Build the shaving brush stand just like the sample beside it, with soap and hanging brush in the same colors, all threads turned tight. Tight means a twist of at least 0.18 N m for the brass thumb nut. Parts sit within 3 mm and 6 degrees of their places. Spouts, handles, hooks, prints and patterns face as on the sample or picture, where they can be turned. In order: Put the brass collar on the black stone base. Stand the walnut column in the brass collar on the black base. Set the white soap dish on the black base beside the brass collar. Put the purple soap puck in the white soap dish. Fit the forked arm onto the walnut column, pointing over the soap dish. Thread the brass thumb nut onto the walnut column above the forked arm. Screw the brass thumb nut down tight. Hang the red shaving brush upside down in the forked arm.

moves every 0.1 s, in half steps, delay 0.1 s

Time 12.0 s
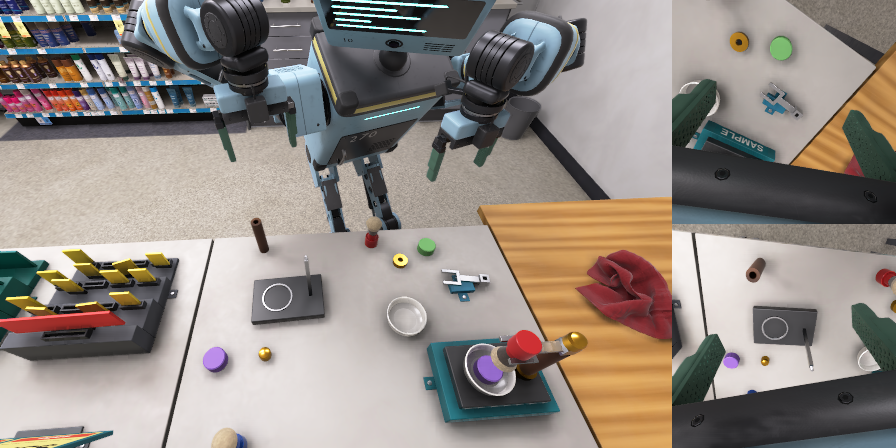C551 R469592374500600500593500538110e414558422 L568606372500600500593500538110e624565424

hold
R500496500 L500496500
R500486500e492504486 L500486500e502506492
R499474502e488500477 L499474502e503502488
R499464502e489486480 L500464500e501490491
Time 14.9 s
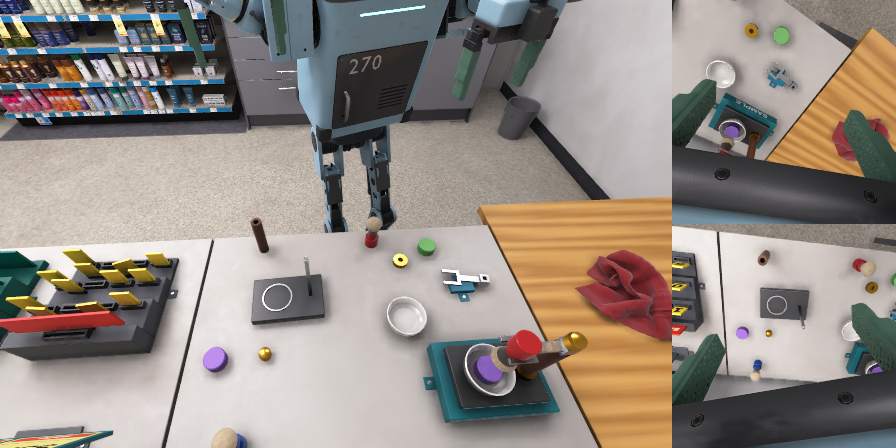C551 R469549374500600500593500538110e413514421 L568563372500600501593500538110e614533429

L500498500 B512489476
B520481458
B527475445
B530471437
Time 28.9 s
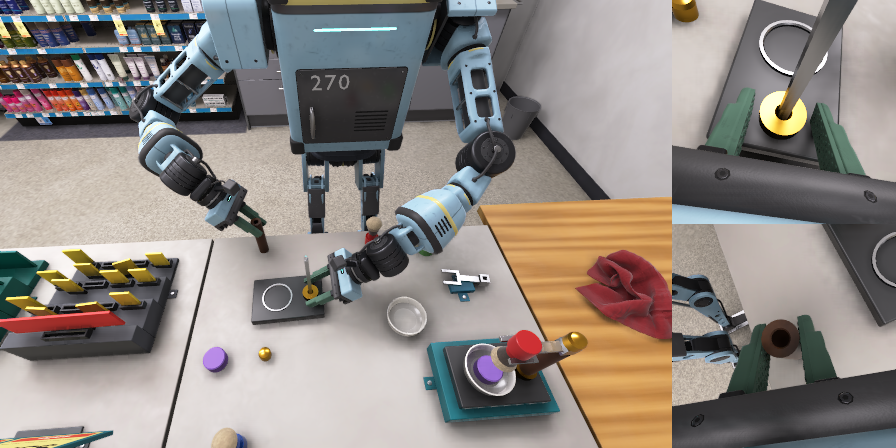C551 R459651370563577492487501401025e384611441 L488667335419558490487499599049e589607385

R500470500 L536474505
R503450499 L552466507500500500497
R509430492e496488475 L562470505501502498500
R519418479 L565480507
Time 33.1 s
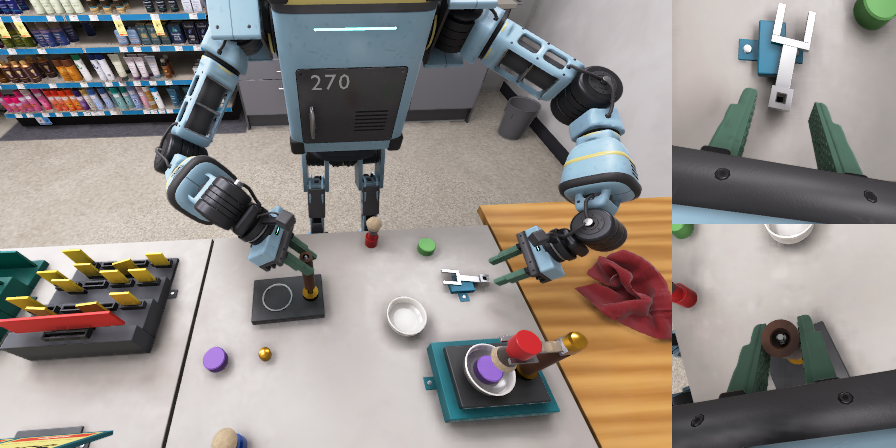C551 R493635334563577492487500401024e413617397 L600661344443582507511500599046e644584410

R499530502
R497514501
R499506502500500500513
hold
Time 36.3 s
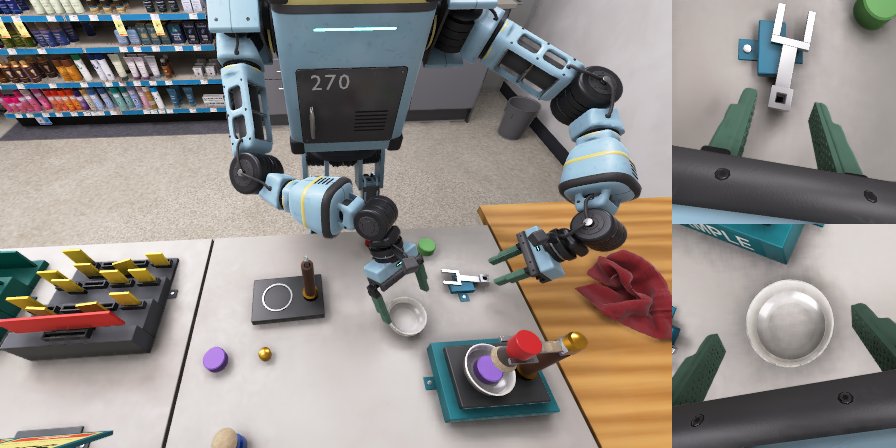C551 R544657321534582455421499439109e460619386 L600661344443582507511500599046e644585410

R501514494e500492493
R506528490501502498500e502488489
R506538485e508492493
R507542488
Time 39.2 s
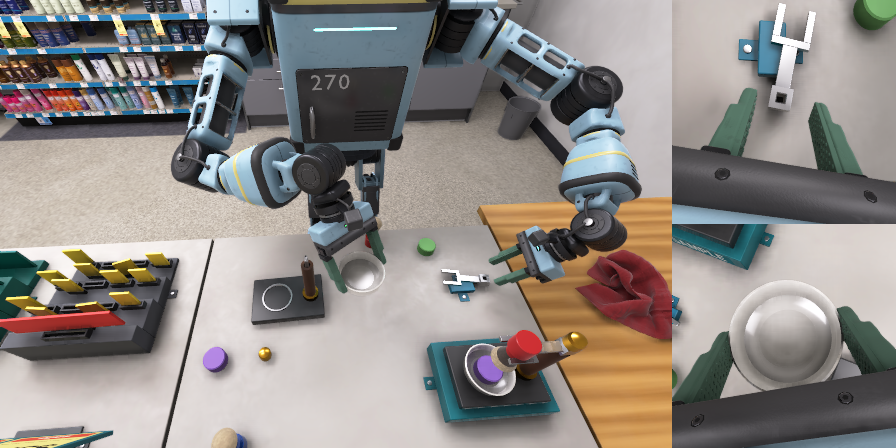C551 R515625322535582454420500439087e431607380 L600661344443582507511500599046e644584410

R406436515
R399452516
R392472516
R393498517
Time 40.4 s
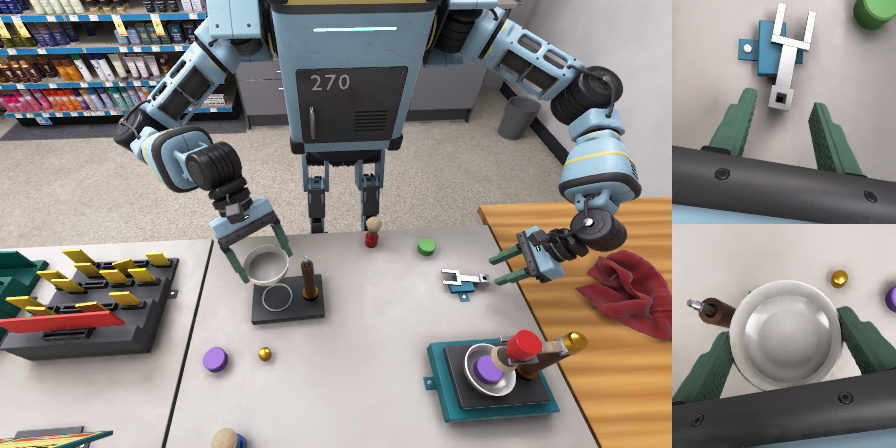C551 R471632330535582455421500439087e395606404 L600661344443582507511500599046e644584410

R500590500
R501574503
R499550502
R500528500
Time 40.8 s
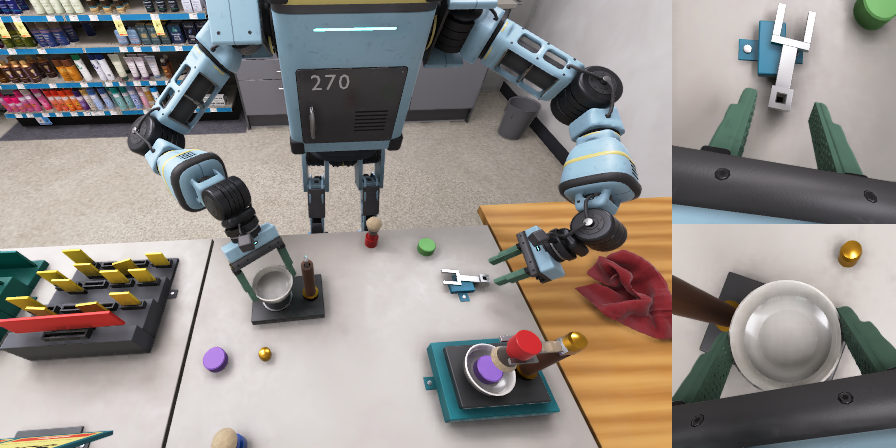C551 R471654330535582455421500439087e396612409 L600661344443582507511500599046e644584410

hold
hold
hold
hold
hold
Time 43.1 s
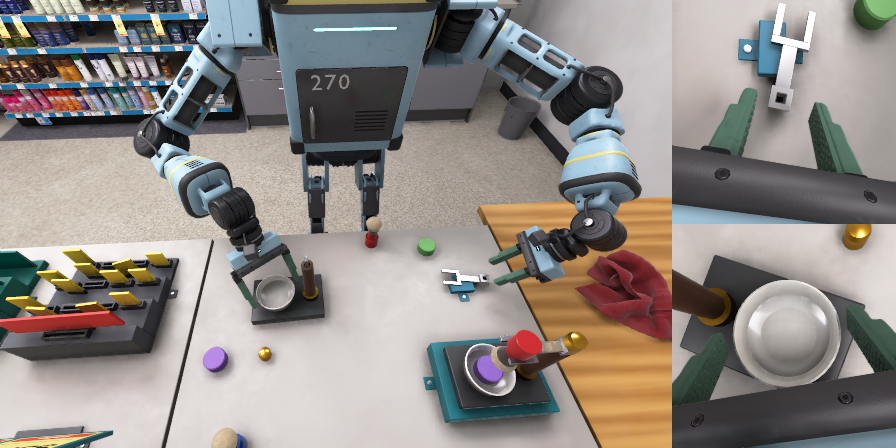C551 R470659331534583455421500439101e397614411 L600661344443582507511500599046e644585410

R478474483505504503500
R462490457510510506500
R446500434515514511500
R435508421518516513500
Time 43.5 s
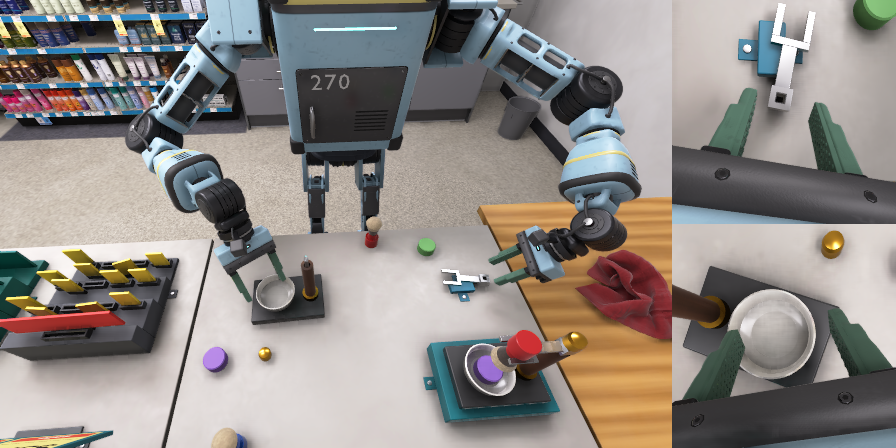C551 R466653329531584457419500441073e396610408 L600661344443582507511500599046e644584410

R431514416520518514500
R429522415520520514500
R430524418521518512500
R440524431517516510500
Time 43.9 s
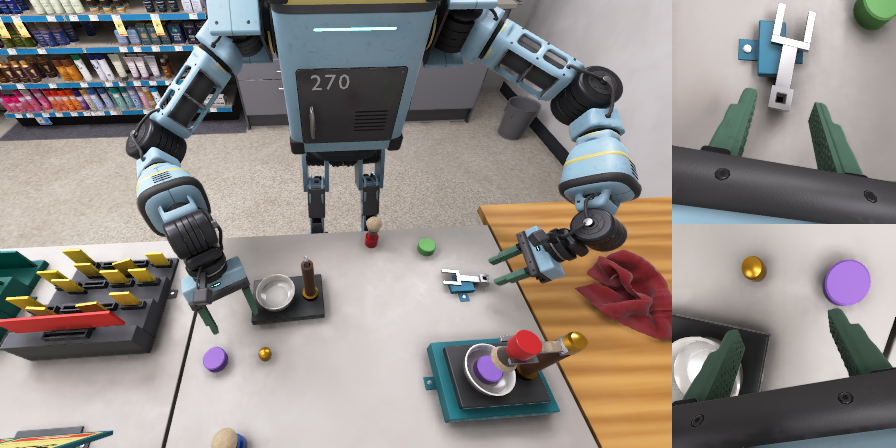C551 R451656310517593467411500453073e404607396 L600661344443582507511500599046e644584410

R453518445512512507500
R472512468506508506500
R487504486502504504500
R496504495
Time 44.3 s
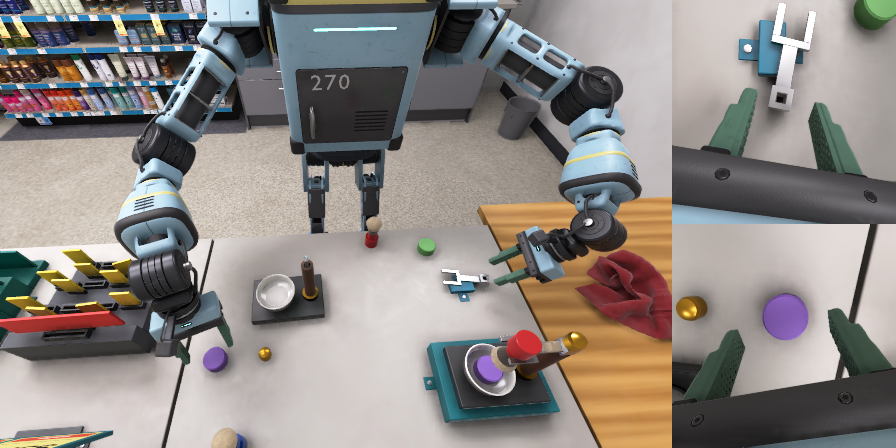C551 R441660298510597476408500462073e413603386 L600661344443582507511500599046e644584410

hold
hold
hold
R502504501
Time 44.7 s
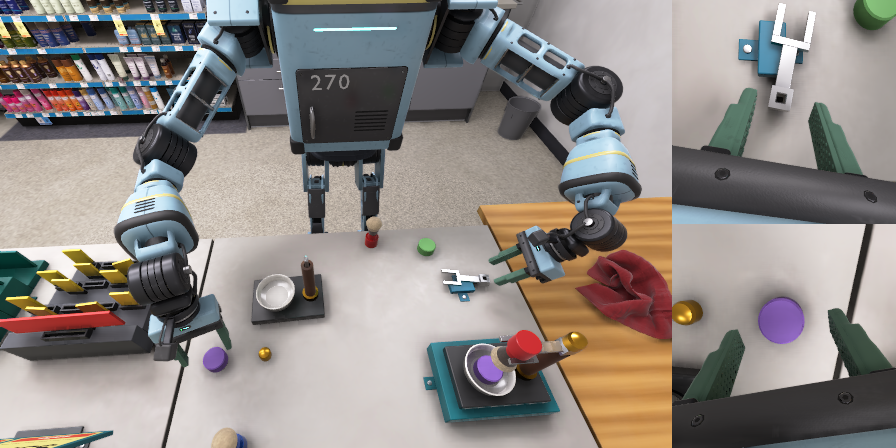C551 R440660297509597476407500462073e414603385 L600661344443582507511500599046e644584410

R502512501
R504524500
R505534499
R506536497
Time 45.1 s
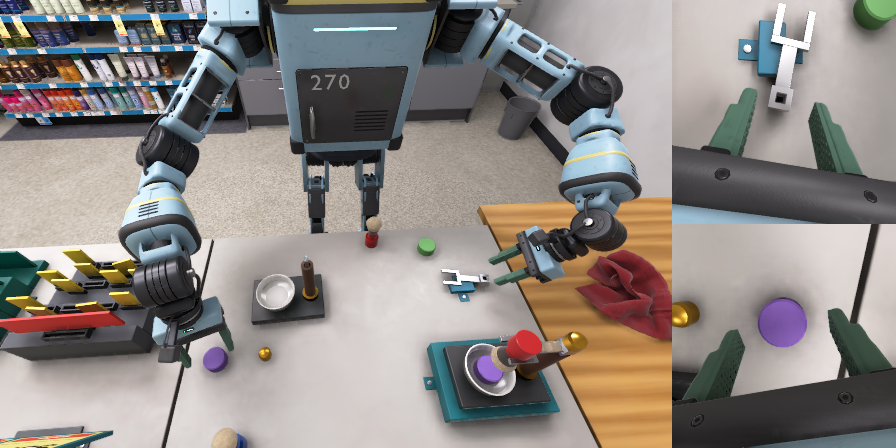C551 R441664297509597476408500462073e415604385 L600661344443582507511500599046e644584410

R505530496
R502520497
R498510499
hold
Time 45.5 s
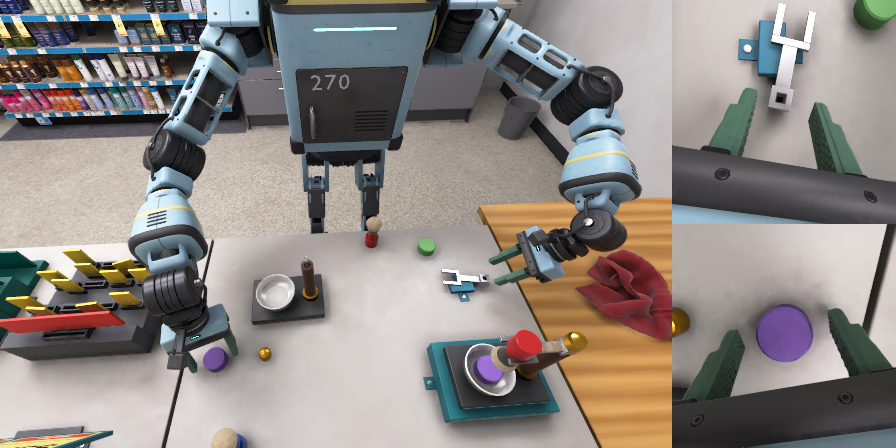C551 R442669297509597476407499462073e418606384 L600661344443582507511500599046e644584410

hold
R500500500500500500469
hold
hold
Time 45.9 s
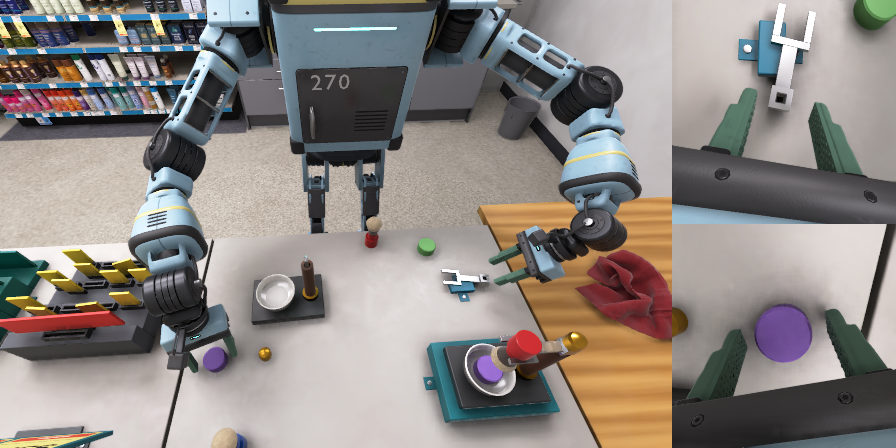C551 R441670297509597476407499462062e418606384 L600661344443582507511500599046e644584410

hold
hold
R503494499
R503488502500500500496
R507472508500498500500
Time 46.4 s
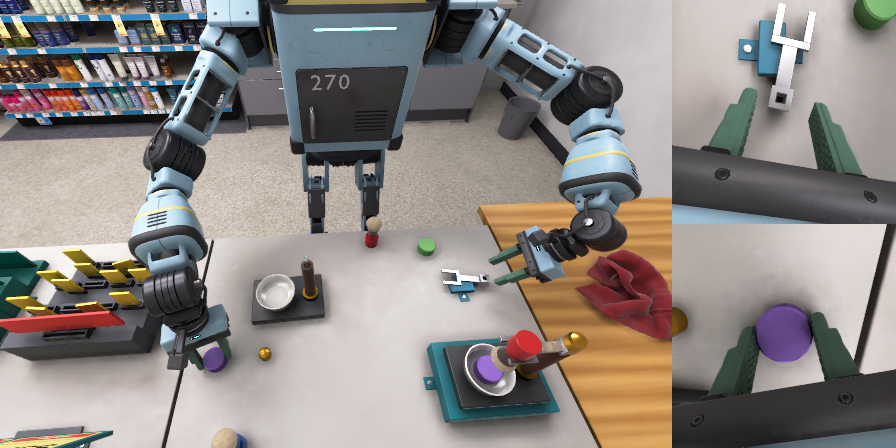C551 R442669297509597476408500462045e418606384 L600661344443582507511500599046e644585410

R514458520501496498500
R532442537501492498500
R547436555500488500500
R558436568500486500500
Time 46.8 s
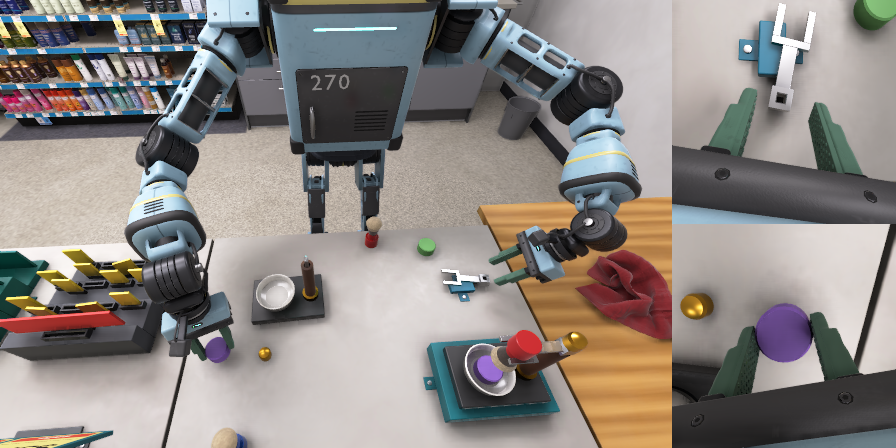C551 R444662300510597477408500460045e413605387 L600661344443582507511500599046e644584410

R562444573503484499500
R565466576503482499500
R565490576501482498500
R562506573501484498500
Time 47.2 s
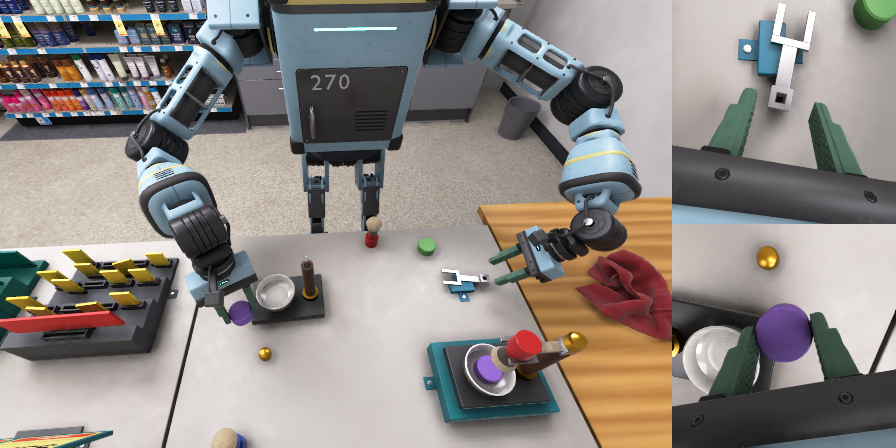C551 R458649316512597478414499449045e406604391 L600661344443582507511500599046e644584410

R555514564500486500500
R540514546500490500500
R524508530503494499500
R511504513
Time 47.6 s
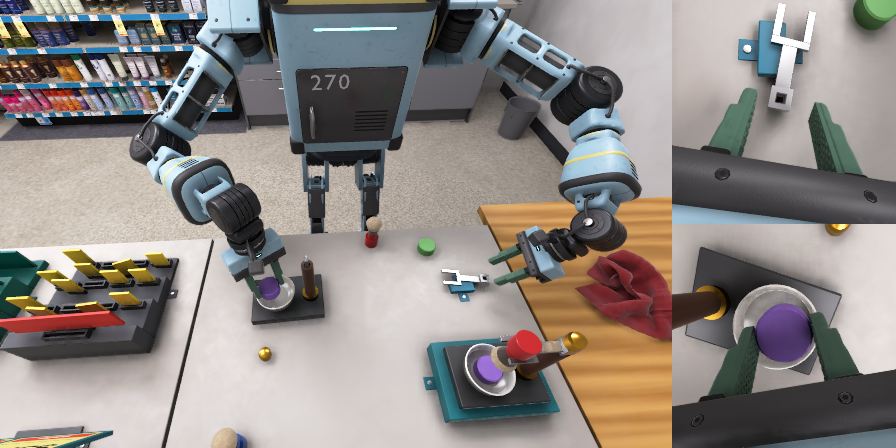C551 R469651329515597479419499441045e406608394 L600661344443582507511500599046e644585410

R504502505500498500500
hold
hold
hold
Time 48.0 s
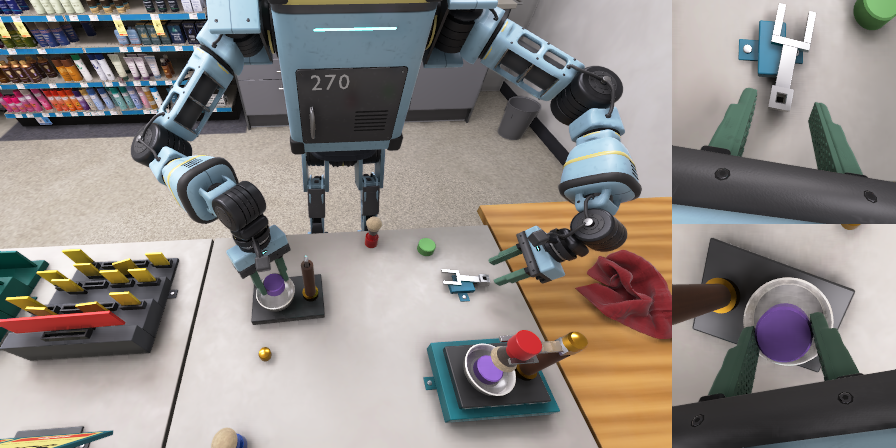C551 R471652331515597480421500439045e406608395 L600661344443582507511500599046e644584410

R498500499
R498506499
R498512499497500501500
R500520500
R500526500 L497504501
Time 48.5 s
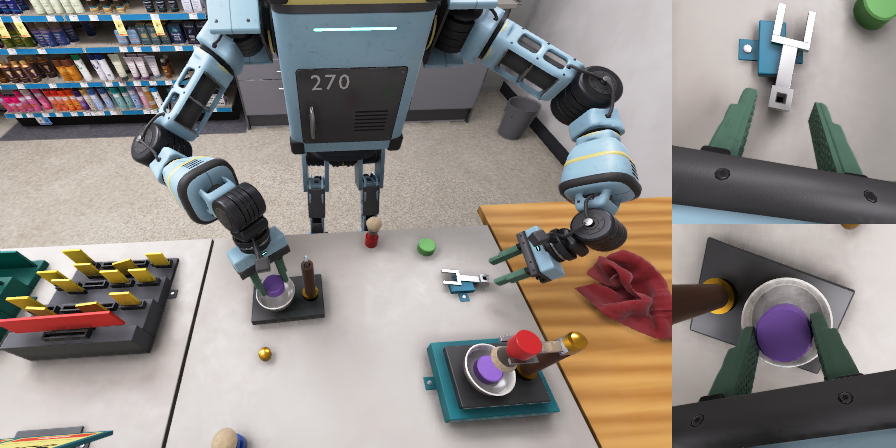C551 R470654331515597479421499439045e406609395 L600661344443582507511500599046e644584410

R500528500 L491516499
R499528502 L487528499
R500524500 L486536501
R500518500 L487536499
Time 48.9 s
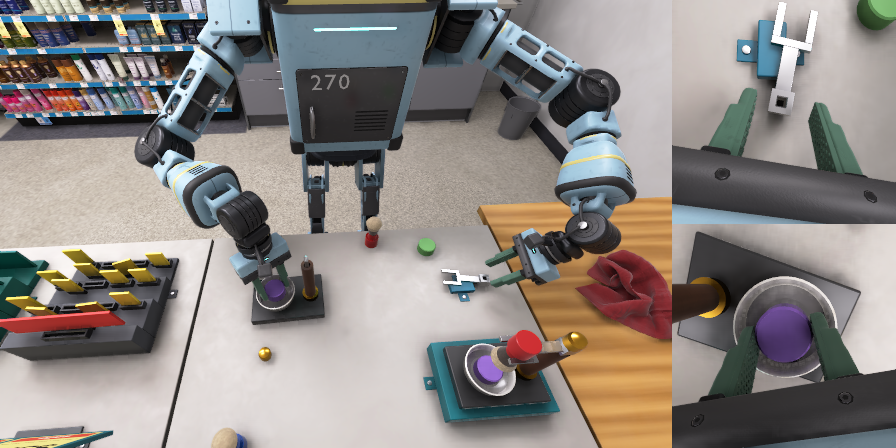C551 R470660331515597479421499439045e406611396 L599664344443582507511500599046e643586409

R500510500 L490528501
R500506500 L493518500
L497508501
L500504500501500498500
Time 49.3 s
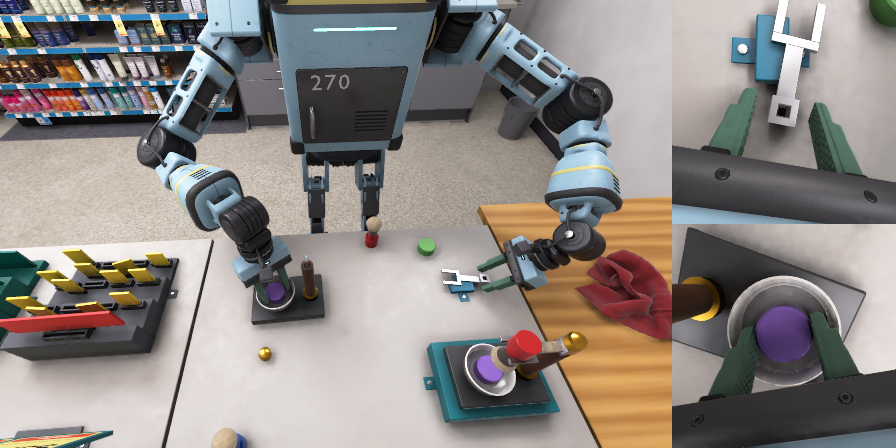C551 R470662331515597479421499439045e407612397 L596670344443582507511500599046e641589408

hold
hold
hold
R502502501500500500510 L500498500500500500471
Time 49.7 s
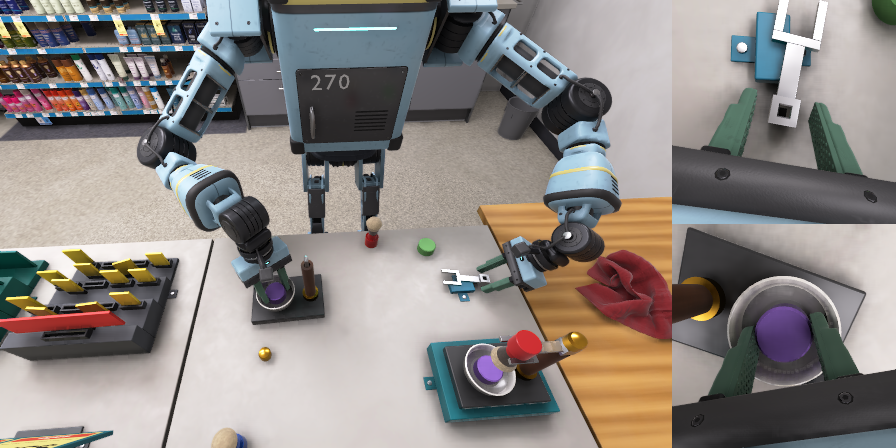C551 R470662331515597479421499439045e407612397 L596670344443582507511499599046e640590408

R502502501500500500505
R500500500 L500500500
hold
hold
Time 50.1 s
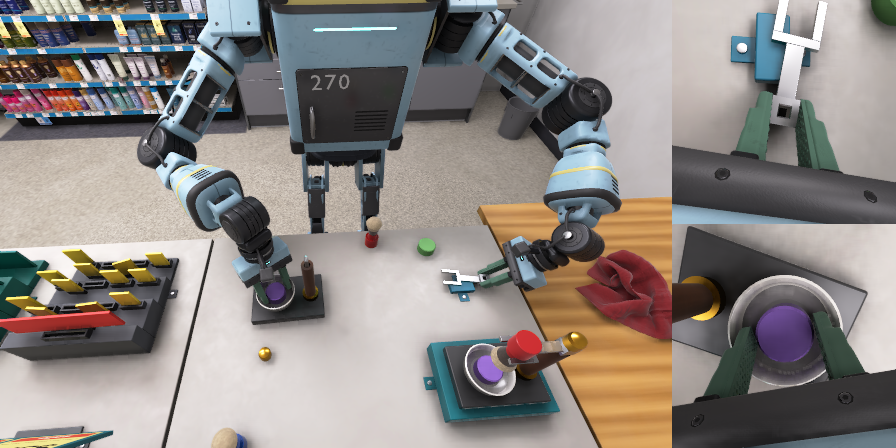C551 R470663331515597479421499439050e407612397 L596670344443582507511499599021e641589408

hold
R500496500 L500498500500500500494
R499492502 L500494500
R499480502 L492480498
R496466502 L480460498500498500500
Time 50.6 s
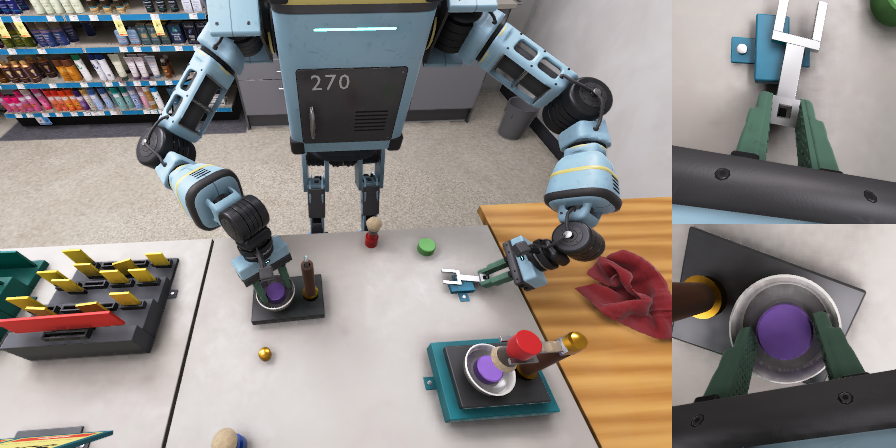C551 R470661331515597479421499439050e406611397 L596669344443582507511499599021e641589408

R491458504 L461442496
R480460502 L437430496499496502500
R466464499 L421424494501496503500
R449464496 L414422492502496501500e496466479
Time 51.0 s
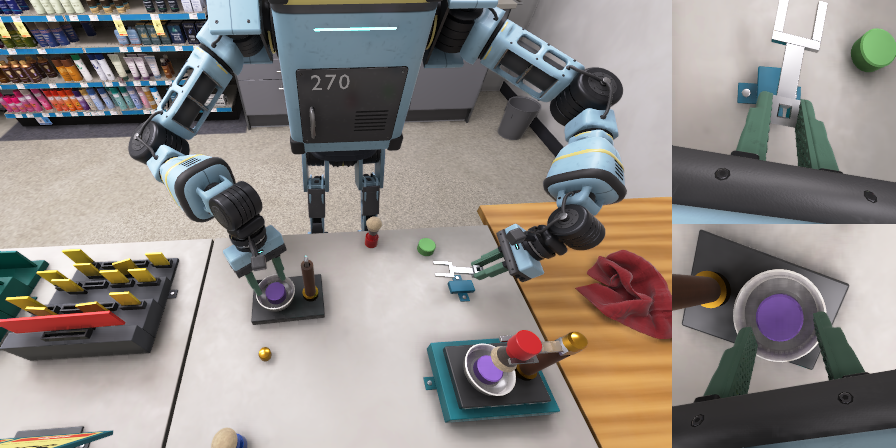C551 R467653332515597479421499439050e404608397 L586656343443582505509500600021e643584408

R436462495 L413422491500496500500
R425458494 L414424492500494500500
R422454495502502501500 L412424493
R427456495 L412424493500496500500
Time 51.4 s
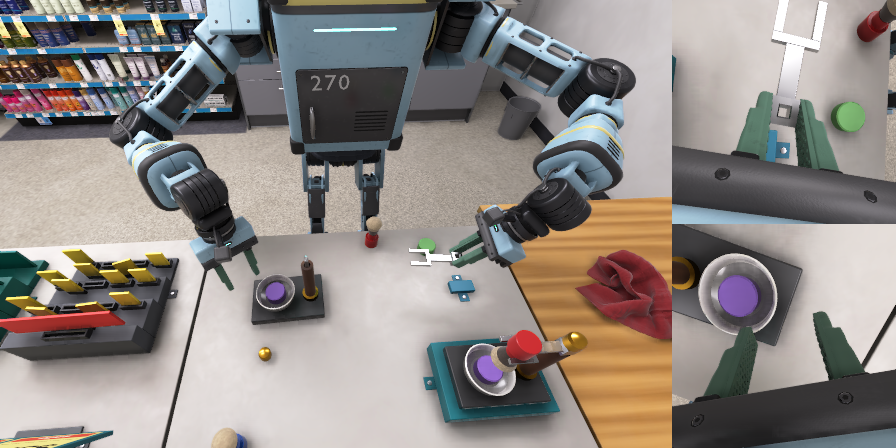C551 R453644331515597479420499439050e395602400 L567640342443582504505499600021e641578403

R436464495 L408430491499494502500
R451472497 L404438491499494502500e462472457
R469482498 L398454492502494501500e450474450
R486492496 L395472490500494500500
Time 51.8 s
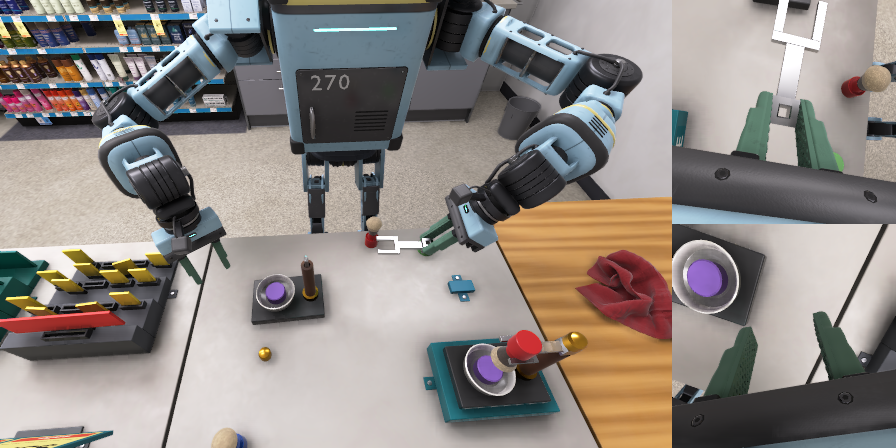C551 R441637330515597479420499440050e388596404 L547625340443582501502500600021e635572395

R497500498 L391488488500494500500
L390496490499494502500
L388498491499494502500
L390500490500494500500
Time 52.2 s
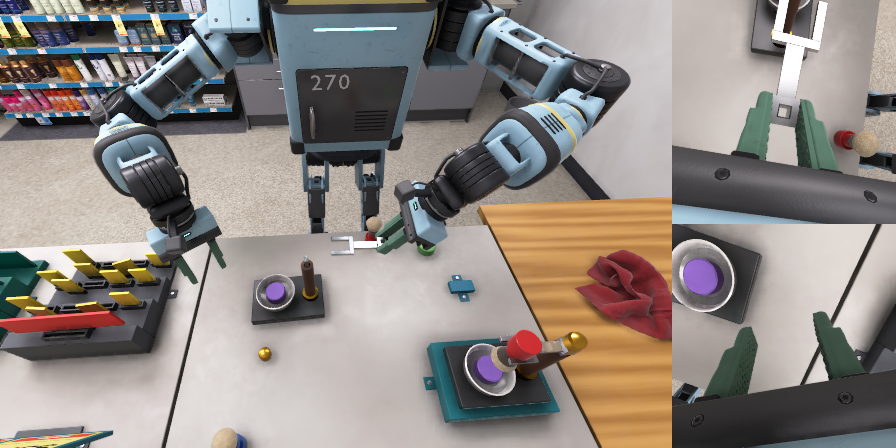C551 R440636330515597479420499440050e388595404 L527623338443582499498499600021e620570384

L390498490500494500500e412490461
L390500490499494502500
L399500491499494502500
L413500494500494500500
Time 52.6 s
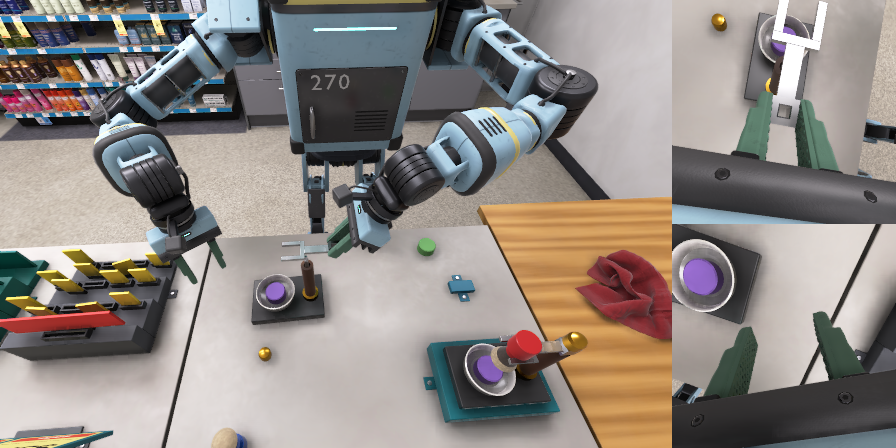C551 R440636330514597479420499440050e388595404 L500623336443582497493499600021e601569375

L437498494
L465498496
L488498497499498502500
L497500501
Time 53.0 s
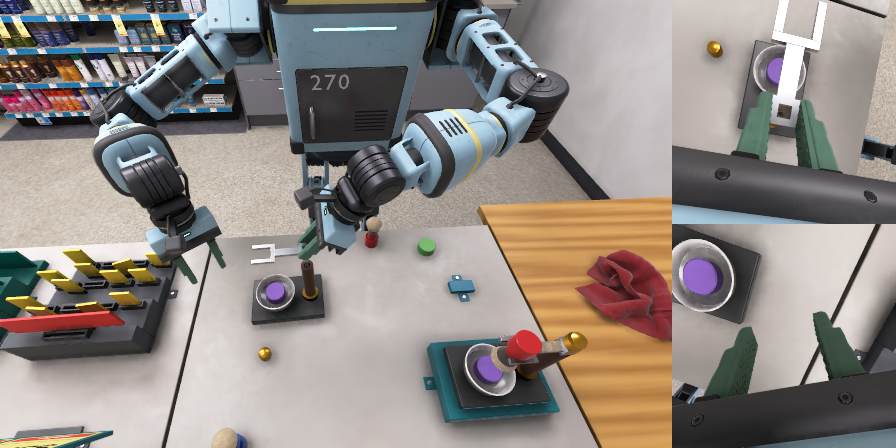C551 R440636330514597479420499440050e388595404 L488623335443582495491499600021e588569373

hold
hold
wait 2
L503500499498502499500
L503506499
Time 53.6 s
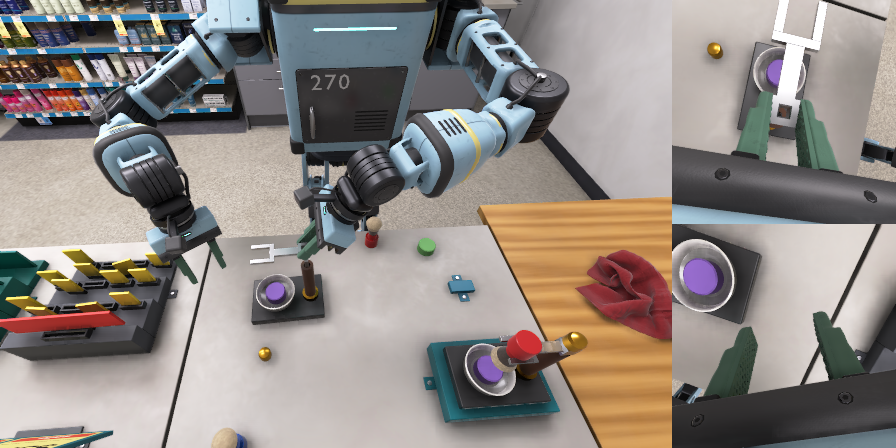C551 R440636330514597479420499440050e388595404 L488623335443582495490499600021e588569373

L503514499498502499500
L503522499
L500526500
L500530500
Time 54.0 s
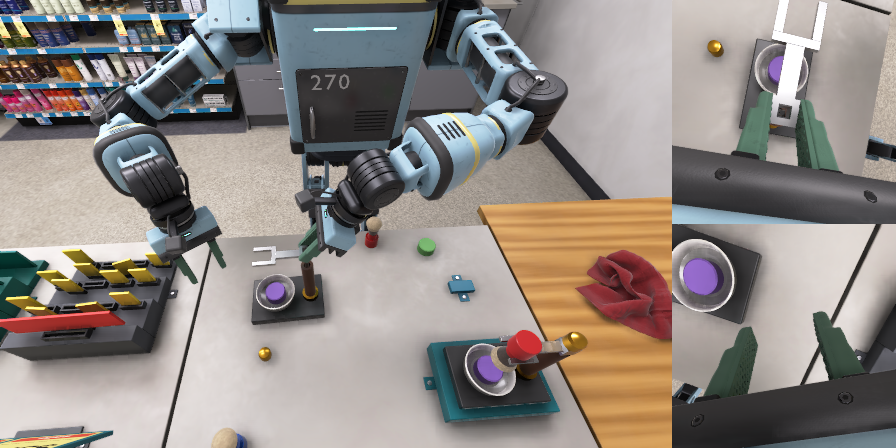C551 R440636330514597479420499440050e388595404 L489626335443582495491501600021e588570373

L500530500
L500526500
L500522500
L500514500
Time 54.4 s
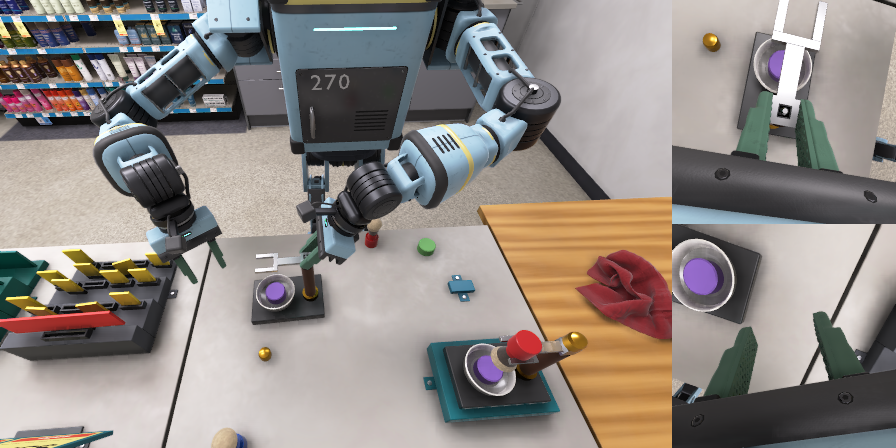C551 R440636330514597479420499440050e388595404 L489631335443582495491501600021e588574373

L501506498
L500504500
L500504500501500498513
hold
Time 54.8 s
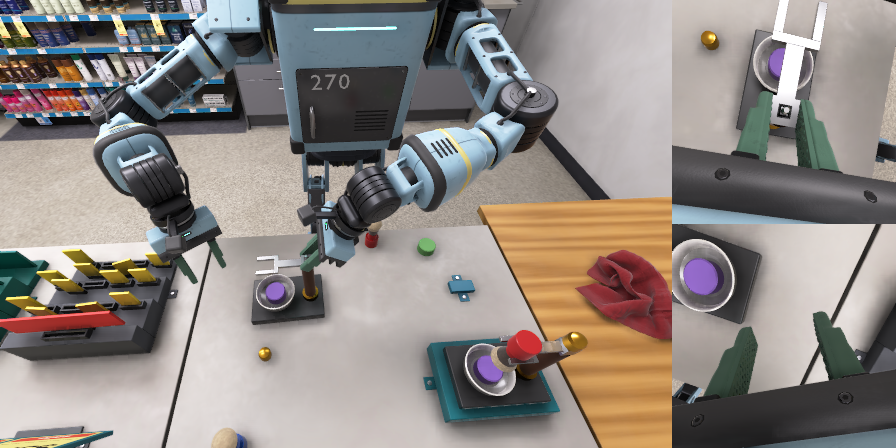C551 R440636330514597479420499440050e388595404 L489633335443582495491501600021e588575373

hold
hold
hold
R502502497500496500500 L503494499
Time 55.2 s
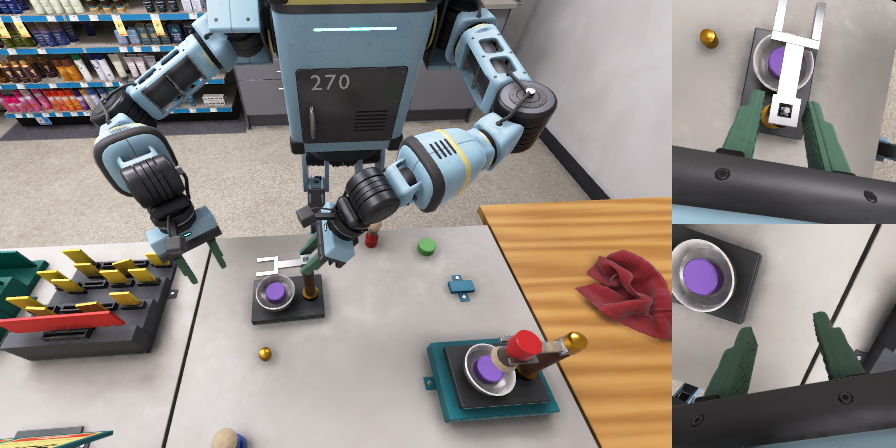C551 R440636330514597479420499440050e388595404 L489634335444582495492500600034e587575373

R507506492502490501500 L504486500
R516516484503476502500 L509472501
R526524476505462503500 L512464500499500502540
R532532468506450506500 L509478501499500506540
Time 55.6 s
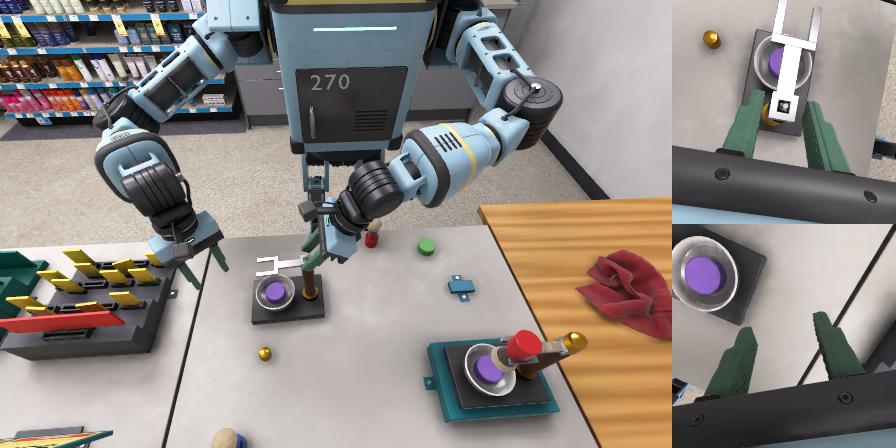C551 R441638328516597482426499433050e390596402 L490631335444582495491500600034e589573373

R534534464505444507500 L502506501498500511540
R535534463504442509500 L491546499500500521500
R535532463503440511500 L483574497498500531500
R535534463503440511500 L480592498497500537500
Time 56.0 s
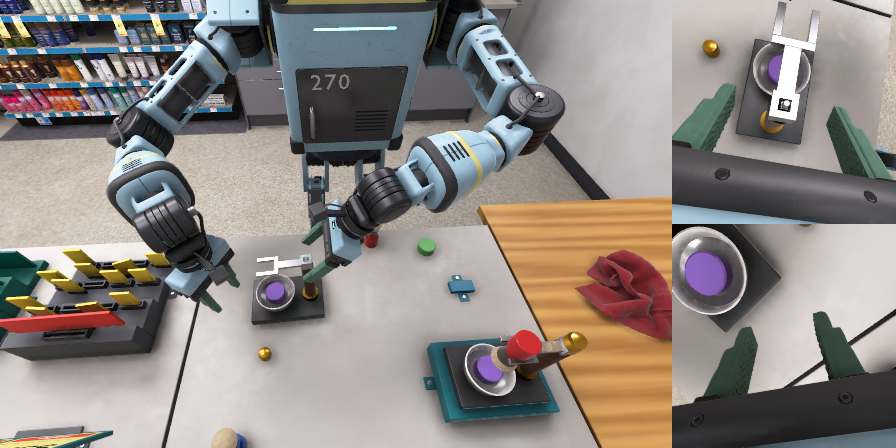C551 R450646320515599494463500407050e401598391 L489634335434575494492500600080e592577374

R534532462501440510500 L480594498495500541500
R532532461499440509500 L480594498496500539500
R532534461498438511500 L482588499497498537500
R532534461497438510500 L487568499497498529500
